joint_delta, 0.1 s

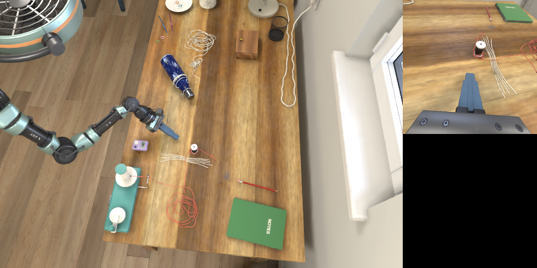R joints -19 24 -75 89 -20 -76 -112, 319 459 774, 64 36 -68, 50 -87 1, 0. Torso joints 589. Camera 839 192 1954, -35 27 -90, 63 78 -1

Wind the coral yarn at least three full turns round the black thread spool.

R481511508487509501509501
